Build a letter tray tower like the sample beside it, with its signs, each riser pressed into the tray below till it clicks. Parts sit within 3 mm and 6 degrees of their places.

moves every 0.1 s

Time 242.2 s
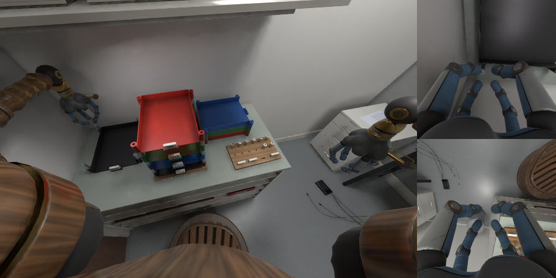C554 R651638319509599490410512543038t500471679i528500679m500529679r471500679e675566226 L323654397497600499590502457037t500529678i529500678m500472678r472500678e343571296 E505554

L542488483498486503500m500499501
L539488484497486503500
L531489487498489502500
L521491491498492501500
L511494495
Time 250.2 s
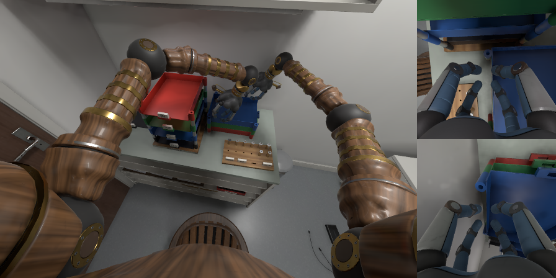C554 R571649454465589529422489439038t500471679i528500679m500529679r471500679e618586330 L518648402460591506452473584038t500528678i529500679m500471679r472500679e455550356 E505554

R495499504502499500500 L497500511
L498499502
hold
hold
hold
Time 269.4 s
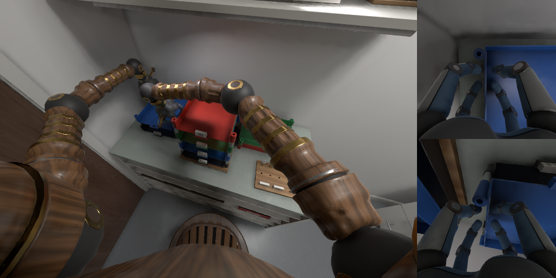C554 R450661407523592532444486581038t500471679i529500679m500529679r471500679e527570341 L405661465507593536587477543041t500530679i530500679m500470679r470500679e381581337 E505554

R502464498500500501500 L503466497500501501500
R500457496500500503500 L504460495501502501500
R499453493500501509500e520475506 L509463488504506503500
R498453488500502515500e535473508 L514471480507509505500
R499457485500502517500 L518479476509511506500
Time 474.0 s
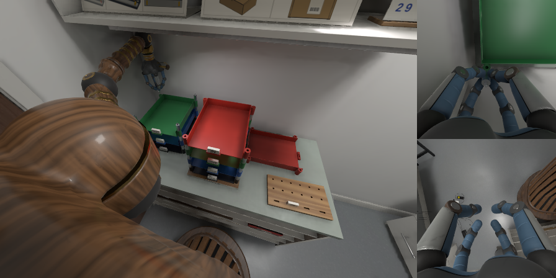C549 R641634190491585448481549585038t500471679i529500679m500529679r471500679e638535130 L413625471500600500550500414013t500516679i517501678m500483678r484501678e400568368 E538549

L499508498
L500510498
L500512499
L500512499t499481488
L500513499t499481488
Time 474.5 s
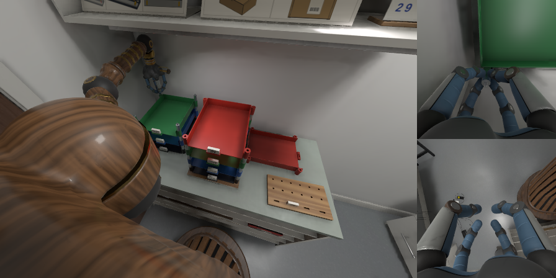C549 R641634190491585449481549585038t500471679i529500679m500529679r471500679e638535130 L413631471500600501550501414013t500516679i517501678m500483678r484501678e399572368 E538549

L499513499t499479487i476502485m500527483r521502488
L499511499500500500500t499476484i473501482m500529480r523502485
L498511500t500476485i469499479m500532478r530499479
hold
Li469499479
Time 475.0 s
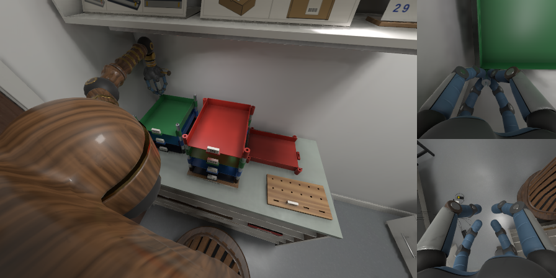C549 R641634191491585449481549585038t500471679i529500679m500529679r471500679e638536131 L413632472499600501550501413012t500516678i517501677m500484678r484501677e399573369 E538549

L498510500t500482489i476499485m500525484r523499485e502508501
L498506500t500494497i491500496m500509496r508500496
L498503500t500501500i501500500m500499500r499500500
L498502500t500501500i501500500m500499500r499500500
L498501499t500501500i502500500m500498500r499500500
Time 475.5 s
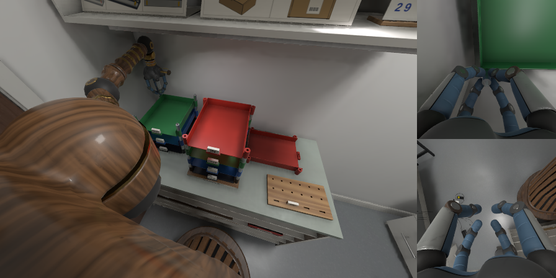C549 R641634191491585449481549585038t500471679i529500679m500529679r471500679e638535130 L413632471499600501550501414017t500519679i519501678m500483678r482502678e399573368 E538549

L498491499t500501499m500498500r498500500
L499479499t500505499i505499500m500494500r494499500
L500469499t500510499i511499500m500490501r490499501
L501466497t500510499
L504474487501497502500t500506500i506499501
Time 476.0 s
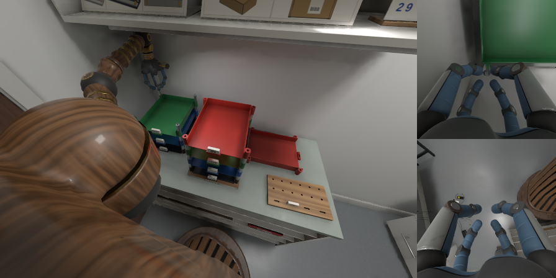C549 R641633190491585448481549585038t500471679i529500679m500529679r471500679e638535130 L413621471500600501550501414034t500528679i528501678m500474678r474501678e399567368 E538549

L507486477503494504500t500501500
L510499469504492505500r498499500
L512507464505490505500t500499500i499500500m500499500e472517477
L515511462506488505500e475516478
L518511460506487505500t500499500e476503477
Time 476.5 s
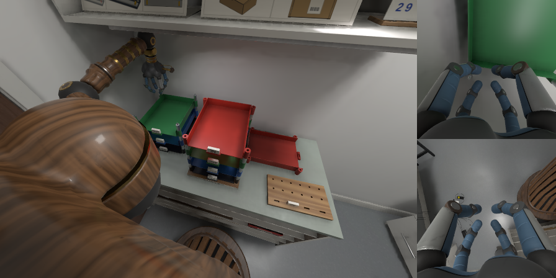C549 R641633190491585448481549585038t500471679i529500679m500529679r471500679e638535130 L419621455489599509563514424038t500529679i529500679m500472679r471500678e384572356 E538549

L519507463506487504500e481496481
L519500470506487502500
L517492481504489500500
L513485492502492499500e502489503
L508486498e503484504
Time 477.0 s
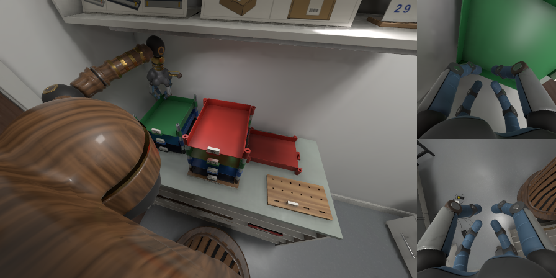C549 R641634191491585449481549585038t500471679i529500679m500529679r471500679e638536130 L428619443482597516577524441038t500529679i529500679m500471679r471500679e378568350 E538549

L503493499500499499500
hold
hold
hold
hold
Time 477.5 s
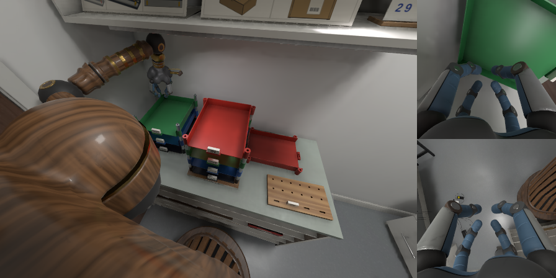C549 R641634190491585449481549585038t500471679i529500679m500529679r471500679e638536130 L429618443482597516578524442038t500529679i529500679m500471679r471500679e378567350 E538549

B500499500
B501494504
B503484509
B505473515
B507463520
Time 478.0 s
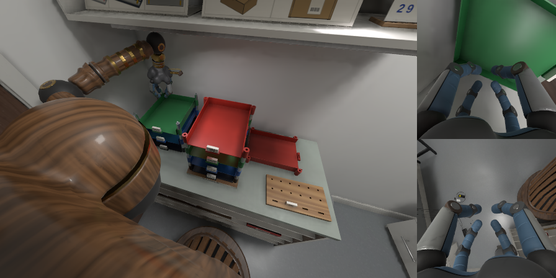C549 R642633190492585448481550585038t500471679i529500679m500529679r471500679e640536129 L430619442483597516578523442038t500529679i529500679m500471679r471500679e380566350 E538549

B509454525
L501497498 B510447529
B511442533
B513439535
B513438536
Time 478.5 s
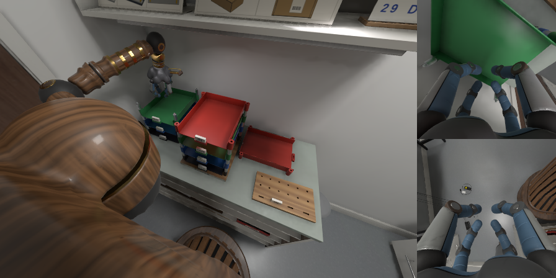C549 R641634191491585449481549585038t500471679i529500679m500529679r471500679e638536130 L429618443482597516578524442038t500529679i529500679m500471679r471500679e379566351 E538549

B513438536
B513439535
B512442532
B510448529
B508455525
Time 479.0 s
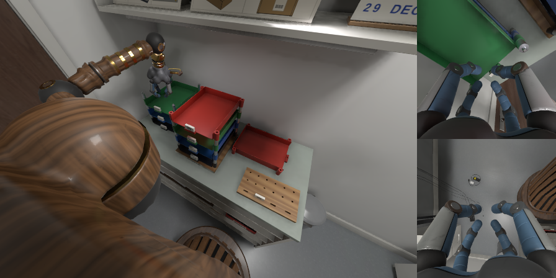C549 R641634191491585449481549585038t500471679i529500679m500529679r471500679e637536130 L429617443482597516578524442038t500529679i529500679m500471679r471500679e378566351 E538549

B507464521
B505473516
B503483510
hold
hold
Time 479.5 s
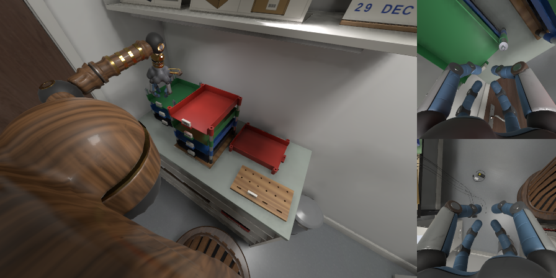C549 R640634191491585449481549585038t500471679i529500679m500529679r471500679e637535130 L428617443482597516578524442038t500529679i529500679m500471679r471500679e377567351 E538549

hold
hold
hold
hold
hold
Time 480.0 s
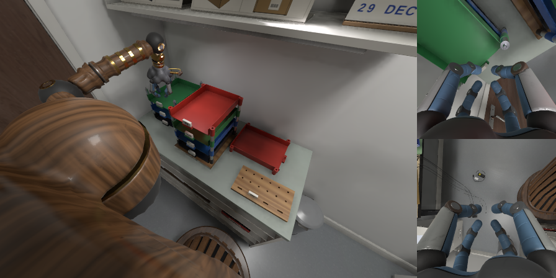C549 R641634190491585448481549585038t500471679i529500679m500529679r471500679e638536130 L429618443482597516578524442038t500529679i529500679m500471679r471500679e378566350 E538549

hold
hold
hold
R498498505501498503500 L502496496501498499500
R496497512502496507500 L505492493502497499500
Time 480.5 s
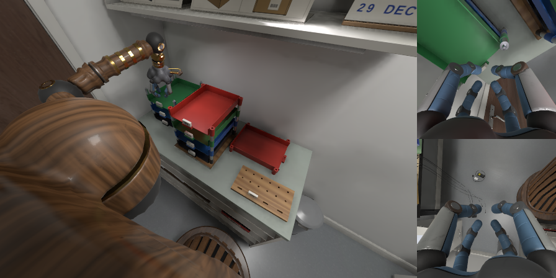C549 R641633191490585449479548585038t500471679i529500679m500529679r471500679e639536130 L430617442483597516579524443038t500529679i529500679m500471679r471500679e378566350 E538549

R494496519504494510500 L509488490503495499500
R492496524505493512500e513497516 L511485487503493498500
R491495526506492514500e513489521 L513484485504493497500e496488496
R491494527507491514500e513498518 L513485485504492497500e496478494
R492495527508490513500e513510511 L514485484503492498500
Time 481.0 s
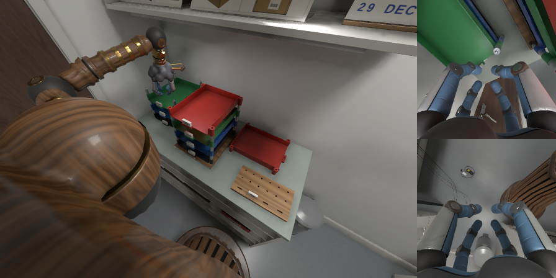C549 R636630205478586455457533584038t500471679i529500679m500529679r471500679e645535139 L436610436484596521586524455038t500529679i529500679m500471679r471500679e376560347 E538549

R493496526509490513500e513517510 L516485483503493498500
R493497526510490512500e512520510 L518486483504493497500
R493497526510491511500e511519510 L518486483504492497500
R493497526510490511500e511520510 L519487483503492497500e502488502
R494497526511490510500e511521510 L520487483503492498500e504474500
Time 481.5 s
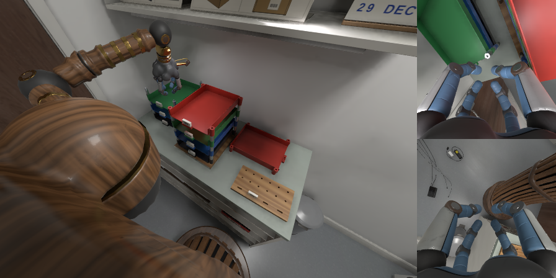C549 R631629221466587464436506577038t500471679i529500679m500529679r471500679e652545144 L446602428485595526593523471038t500529679i529500679m500471679r471500679e376556347 E538549

R495498525511490510500e510521509 L520488482503492498500e505476501
R496499524512489509500e509522510 L520488481503492497500
R495499525512489508500e509522510 L521489481502492497500
R495499525512490507500e508522509 L522490482502492498500
R496499524513490507500e507523509 L523491483503492498500e510475504
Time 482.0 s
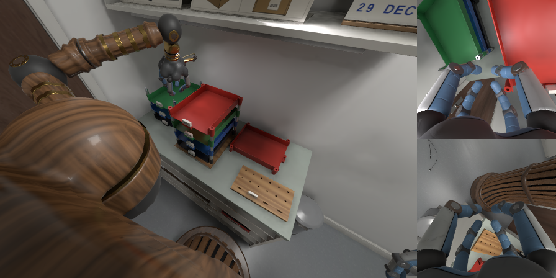C549 R628628236457587475423479560038t500471679i529500679m500529679r471500679e656556150 L458596418484594529597521487038t500529679i529500679m500471679r471500679e379547349 E538549

R497500524514489506500e506523509 L523491482503492498500e511467502
R497500523514489505500 L523491480503492498500
R497501523514489504500 L524492480502492497500
R497501524514489503500 L524493482502492498500
R498501524514489503500 L525494482503492498500
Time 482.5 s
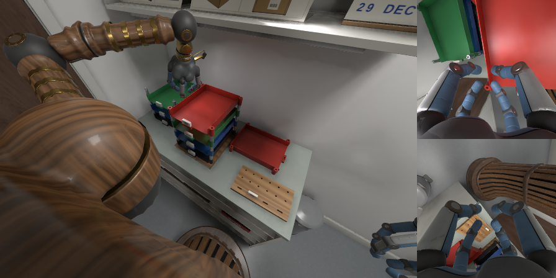C549 R626628251453587488415459533038t500471679i529500679m500529679r471500679e659569155 L471592408482593532598517504038t500529679i529500679m500471679r471500679e386535352 E538549

R498502524514490502500e503520510 L525495482503492498500
R498503524514490501500e503519510 L525496481502492498500
R499503523514489501500e503520511 L526497481502491498500
R499503524515489500500e502522510 L527498481503491498500
R499503524515490499500e501520510 L527497482503492498500
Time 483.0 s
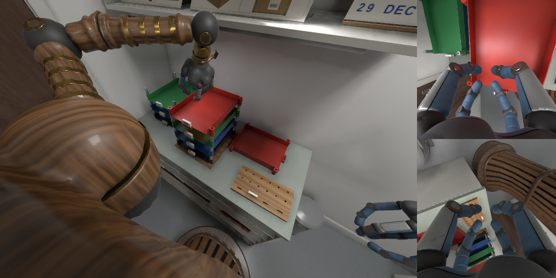C549 R626630265451587501413451502038t500471679i529500679m500529679r471500679e660581160 L486590399480592534597513522038t500529679i529500679m500471679r471500679e397529359 E538549

R499504524515490499500e501519512 L526499482502492498500
R500504525515490498500 L526501482502491498500
R500505525515490497500 L527502482503490498500
R500506526515490496500e498529515 L527502482503490498500
R501506526514491495500e498528515 L527503482503491498500
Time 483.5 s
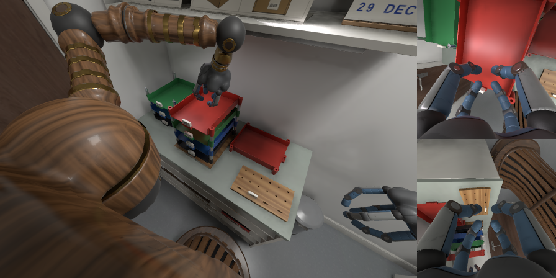C549 R626633280453587516414459471038t500471679i529500679m500529679r471500679e660593167 L502591389477590536592508539038t500529679i529500679m500471679r471500679e414524367 E538549

R501507527514491495500e498522514 L527505483503491498500
R500507528515491494500e498519513 L527507484503490498500
R500508530515491493500e499516514 L527509484503489498500
R501509531514491493500e499517516 L528511484504489497500
R501510533514492492500e498517517 L528513485504488497500
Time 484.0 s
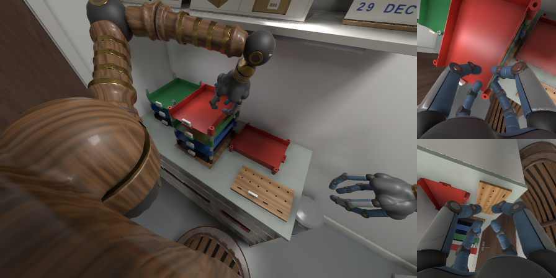C549 R627637298458585531418479447038t500471679i529500679m500529679r471500679e659603175 L517596380473589537582501557038t500529679i529500679m500471679r471500679e435520374 E538549

R501512536514493491500e498516518 L527516486504487497500
R502514540514493490500e499514522 L528521487505486497500
R501515544513494490500 L528525488505486496500
R501516547512495490500 L527528490505485496500
R500516548511497490500 L524531492505485496500
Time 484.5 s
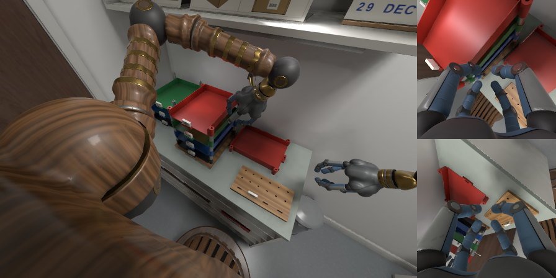C549 R628646322467582546426508434038t500471679i529500679m500529679r471500679e658611188 L533608374467587537563491577038t500529679i529500679m500471679r471500679e459524379 E538549

R500517549508499491500 L521533495505485496500
R499517549506501493500 L519534497505485496500e534526506
R498516549505503495500 L517535498505486497500e531528506
R498516549503504497500 L515537500506487497500e528526504
R497516549501506499500 L513537501506487496500e529512498
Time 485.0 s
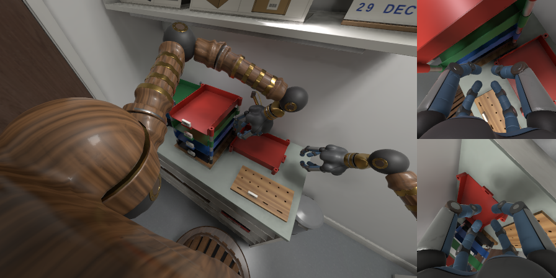C549 R629656349476580554427522436038t500471679i529500679m500529679r471500679e657616209 L544629372461585536538479590038t500529679i529500679m500471679r471500679e478537382 E538549

R496516550500508500500 L511537503505487496500e525508497
R495515550498509501500 L510537505505488496500
R494514550496510503500 L508539506504488496500
R493513551495512505500e486493556 L507538507504488496500
R492514550494513506500e483491557 L506537507505489496500
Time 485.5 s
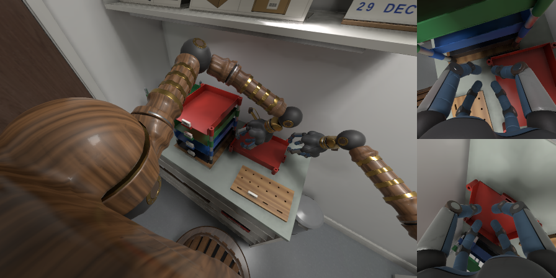C549 R626665377481583552416514447038t500471679i529500679m500529679r471500679e651614237 L550650376457584533513469594038t500529679i529500679m500471679r471500679e489547381 E538549

R492512549493513507500e479490558 L505536507505490497500
R492510546492514508500e475489558 L503535507504490497500
R492508541492514508500e473488554 L503530507503492497500
R492507535493513507500e472488548 L502525506503493498500
R494504526495510504500 L501518505502495498500
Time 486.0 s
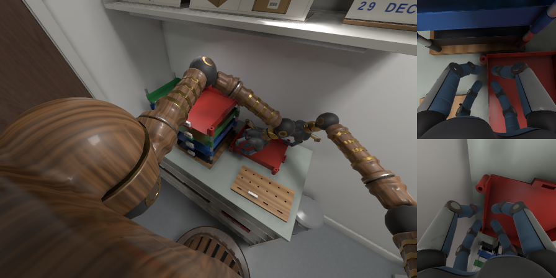C549 R622671401479588544405493468038t500471679i529500679m500529679r471500679e638608265 L552669380454583531494462592038t500529679i529500679m500471679r471500679e495561380 E538549

R497502516497507502500 L500511502501497498500
R499499506499504501500 L500504500501499499500
hold
R500498499
hold
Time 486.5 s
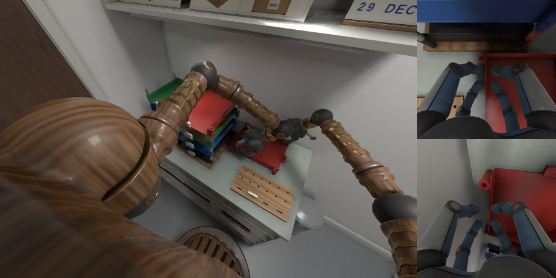C549 R621672406480588542404491474038t500471679i529500679m500529679r471500679e635606271 L552672381455584531491461592038t500529679i529500679m500471679r471500679e495563381 E538549

R499500499 L500500499
R498504499 L499504498
R498510500500500501500 L498510497
R499517500 L499517498
R499522499 L500522499
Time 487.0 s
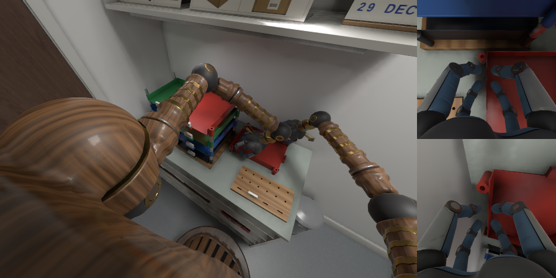C549 R621677406479588542404490474038t500471679i529500679m500529679r471500679e633609272 L552677380455584531491461592038t500529679i529500679m500471679r471500679e496566381 E538549

R500521498 L500521499
R500516499 L499517499
R500508498 L499509500
R499502498
hold
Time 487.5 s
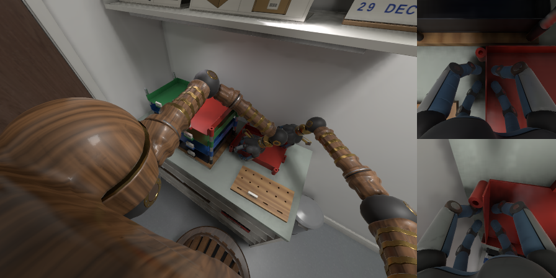C549 R621685406479588542404490474038t500471679i529500679m500529679r471500679e631612272 L552685380455584531491461592038t500529679i529500679m500471679r471500679e498571380 E538549

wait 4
R500498499
hold
hold
hold
Rt500505500i495500500m500495500r505500500 Lt500496500i495500500m500505500r504500500
hold
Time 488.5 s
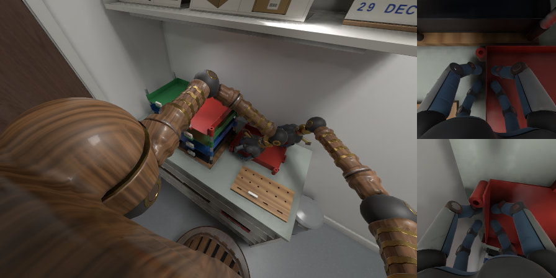C549 R621685406479588542404490474034t500473679i527500679m500527679r473500679e631612272 L552685380455584531491461592034t500527679i527500679m500473679r472500679e497571380 E538549

Rt500505500m500495500r505500500 Lt500496500i495500500m500505500r504500500
Rt500505500i495500500m500495500r505500500 Lt500496500i494500500m500506500r505500500
Rt500505500i495500500m500495500r505500500 Lt500496500i495500500m500505500
Rt500505500i495500500m500495500r505500500 Lt500496500i494500500m500506500r505500500
Rt500505500i495500500m500494500r505500500 Lt500496500i494500499m500506499r505500500
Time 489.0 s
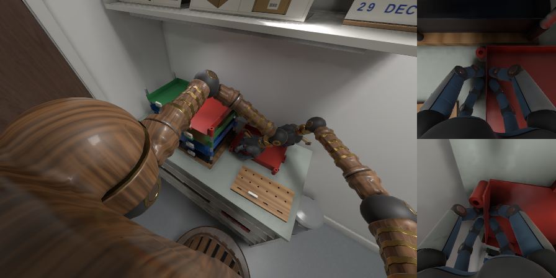C549 R621685406479588542404490474019t500481679i520500679m500520679r480500679e631612272 L552685380455584531491461592020t500521679i519500679m500481679r479500679e497571380 E538549

Rt500505500i495500500m500494500r505500500 Lt500496500i494500499m500506499r505500500
Rt500505500i495500500m500494500r505500500 Lt500496500i494500500m500506500r505500500
Rt500505500i494500500m500494500r506500500 Lt500496500i495500500m500505500r505500500
Rt500505500i500500499m500494500r506500500 Lt500496500i495500500m500505500r505500500
Rm500496499r501500499 Lt500495500i499500499m500501499r505500499
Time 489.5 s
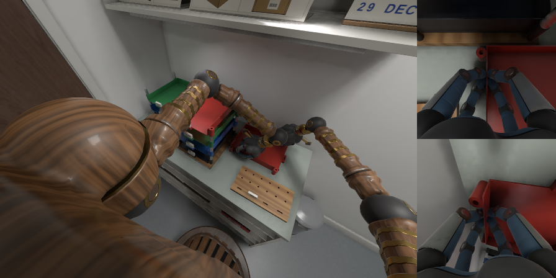C549 R621685406479588542404490474007t500487680i516501679m500513680r485499680e631612272 L552685380455584531491461592009t500515679i513500680m500487680r485500680e498571380 E538549

Rt500516489i474499483m500475483r525501483 Lt500493496i488500493m500512493r512500493
Rt500531475i453499462m500455459r545501460 Lt500477483i464500472m500536472r535500473
Rt500541461i444499442m499445437r555501440 Lt500470476i454501460m499546460r543499462
Rt500540463i448497446m499446440r553503443 Li457501462m499544462r540498466
R500492496i448497444r552503444 L499492497t500471477i455501460m499545460r540497465
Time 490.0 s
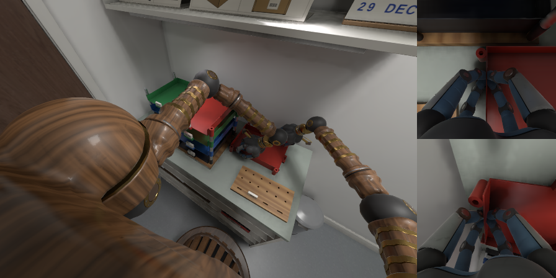C549 R621684406478589541404489473001t500489677i511503676m500510678r489497677e630612272 L552684380455584531491461592002t500512677i510500677m501490677r490502676e497571380 E538549

R500482493501502499500i449497445r551504445e509494494 L498482496500501499500t500467473i452501453m500548453r544497458
R499472486501505499500t500539464m500447440 L497471493500504499500t500464468i448501445m500552445r548497451
R499465475501507499500 L494465489500506500500t500463467i447501442m500553441r550497447
R499462468501509499500 L494461485499507500500r549497448
R499463466500510499500 L494461485499508500500
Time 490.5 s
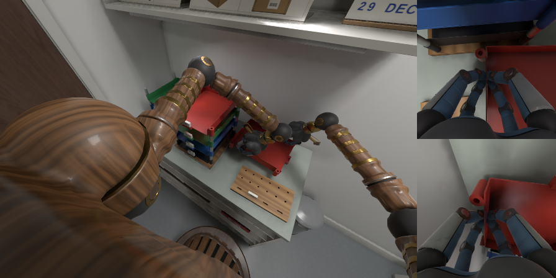C549 R621667394483589543402489483001t500489677i510503676m500510678r490498677e641609261 L550667375459584535501462592001t500511676i510499677m500490677r490501676e493559381 E538549

R498464465499510499500e520493474 L493463487499508500500
R497464466499510499500e519490475 L493464488498508501500
R497464466499510499500e516491477 L493463489498509501500
R497463466499511499500e514491479 L493463489498509500500
R496463466499511499500e513490481 L494463489498509500500
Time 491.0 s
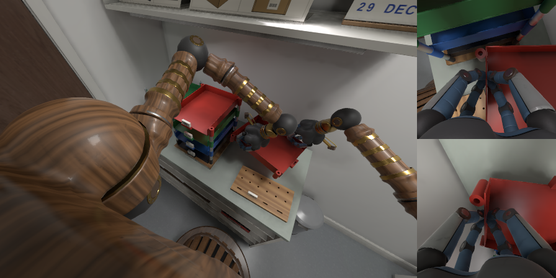C549 R620648376490589544401489500001t500489677i510503676m500510678r490498677e651605247 L546648370465585540517464592001t500511676i510499677m500490677r490501676e486544381 E538549

R496463466499511499500e512489483 L494463490499509500500r549495449
R496463466499511499500r550504447e511487485 L495463491499509500500
R495462467499512499500 L495463493498510500500
R494462468499513498500 L495462495498511500500
R493462468498513498500 L495461497499511500500
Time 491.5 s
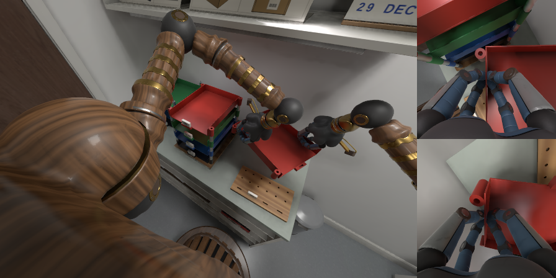C549 R617627358499590543403489521001t500490677i510503676m500510678r490498677e658599238 L544627367474586544535466587001t500511676i510499677m500490677r490501676e477529379 E538549

R492460470498513498500 L496461499499511500500e480480495
R491460471499514498500 L496460502499512500500e475495500
R488460474499515498500e505473507 L495459507499513500500e469501503
R483459478499516498500e502469514 L493459512499513500500
R477460484498516498500t501540463r550505447e497468525 L488460518499514500500t501464468i447503442r549494449
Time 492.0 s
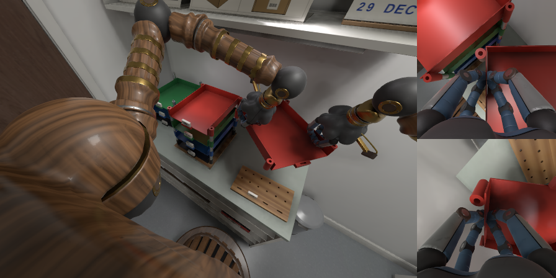C549 R611605344510591541411490544001t500490677i510503676m500510678r490498677e661586238 L542605371486587548556467576001t500511676i510499677m500490677r490501676e461521377 E538549

R470463492498516498500e491468535 L482463523499514500500e452501498
R463469501499514498500e489458538 L475469529500512500500e448517502
R458476509499512498500 L469477533500509500500t501464468m501554440r549493449
R457484514499510498500e484428531 L466484532500507500500
R458490517499508498500e482412523 L464489530500506500500
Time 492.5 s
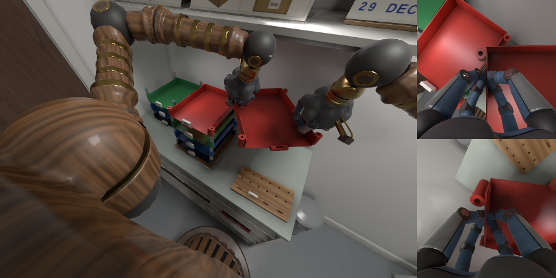C549 R590592347517591537421490561001t500490677i510504676m500511678r490498677e655563255 L529592387496587549570467563001t500511676i510499677m500490677r490501676e432524374 E538549

R463492515500507498500e478429523 L467492524501504500500
R472494511e480464522 L474496517
R485498506 L485498510
R497501502499502499500 L496499504
L501499500500500501500t501464469r548492450
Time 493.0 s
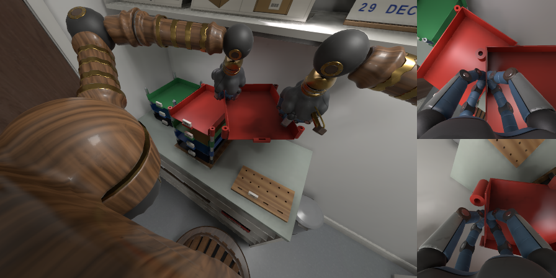C549 R580590352518591536424490564001t500490677i510503676m500511678r490498677e648545264 L519591394498587550572467561001t500511676i510499677m500490677r490501676e418526369 E538549

hold
Rt501539463r550505448
Rt501539463 B500502501
Rt501539463 B499509505
Rt501539463 Lt501464468i447504441r548491450 B498520511
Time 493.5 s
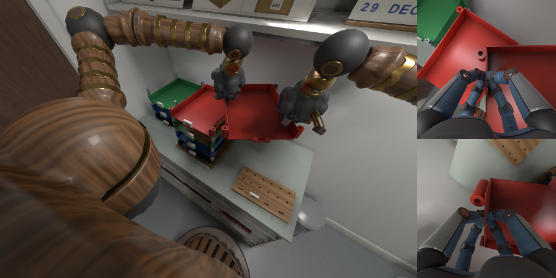C549 R579591352518591537424489564001t500490677i510503676m500511678r490498677e648545264 L519591395497586550572467561001t500511676i510499677m500490677r490501676e418526370 E538549

Rt501539463 Lt501464468 B496530516
Rt501539463 Lt501464468m501554439 B495538521
Rt501539463 Lt501465468 B494545525
Rt501539463 Lt501465469 B493550528
Rt501539463r550505449 Lt501465469r548490451 B492553530
